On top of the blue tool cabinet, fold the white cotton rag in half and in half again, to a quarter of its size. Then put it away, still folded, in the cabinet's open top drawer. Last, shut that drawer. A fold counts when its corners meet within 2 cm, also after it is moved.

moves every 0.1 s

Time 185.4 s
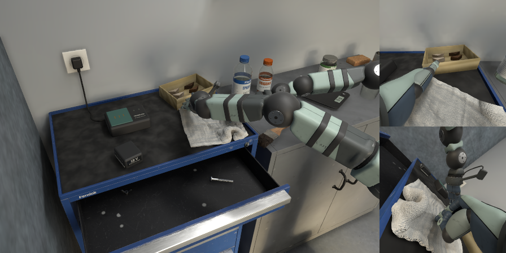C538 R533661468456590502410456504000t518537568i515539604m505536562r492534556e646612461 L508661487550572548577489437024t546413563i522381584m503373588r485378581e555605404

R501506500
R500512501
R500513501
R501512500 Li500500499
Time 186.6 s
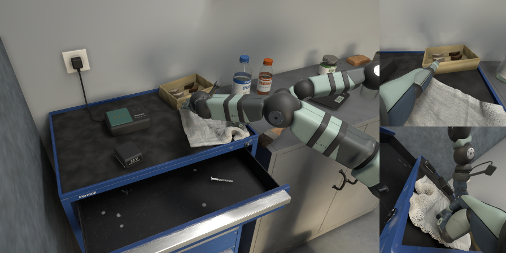C538 R536667465461592502408461505000t518537568i514545606m505536562r492534556e646612462 L509661487550572548577489437023t546413563i522382585m503372587r485378581e555606404

R512507491500499494500i501492497 L502499500
R512507492499500494500i501492497 Lm500499498
R511507491499500494500i502490497
R512507491500499494500 Lm500498497
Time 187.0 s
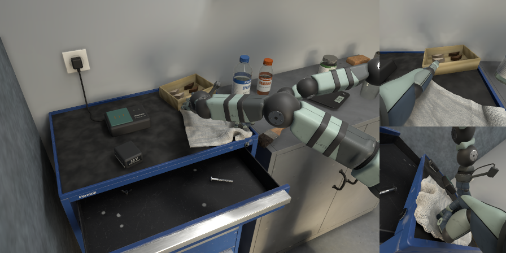C538 R540667463466594502406466505000t518537568i514546606m505536562r492534556e648609463 L509661487550572548577489437023t546413563i522382585m503373589r485378581e555606404

R512508491499499494500i502488496 Lm500498497
R512508491499500494500i502487495 Lm500497496
R512508491500500493500i502487495
R512508491500499494500i502487495 Lm501497495
